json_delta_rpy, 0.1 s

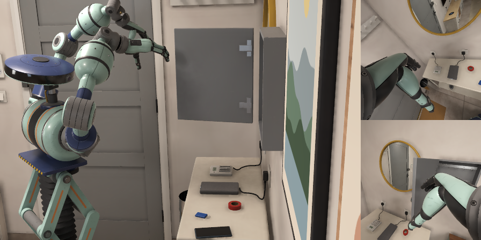R 315 -337 728, 59 23 -77, 71 -61 37, 96, tips 15 -9 124, 21 102 125, 4 103 125, -12 103 122. L 452 -33 721, 0 0 -100, -100 0 0, 96, tips 15 12 123, 21 -106 124, 4 -106 125, -13 -107 122. Camera -650 -1762 1019, 58 76 -29, 79 -62 -4

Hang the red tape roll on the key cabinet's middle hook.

{"right": {"position": {"x": 3.7, "y": -11.8, "z": -17.9}, "rotation": {"roll": -2.0, "pitch": 1.6, "yaw": -0.1}, "grip": 0.93, "thumb": {"thumb_x": 0.2, "thumb_y": 2.5, "thumb_z": 0.3}, "index": {"index_x": 0.0, "index_y": -1.9, "index_z": 0.1}, "middle": {"middle_x": 0.0, "middle_y": -2.0, "middle_z": 0.0}, "ring": {"ring_x": 0.0, "ring_y": -2.2, "ring_z": 0.0}}}
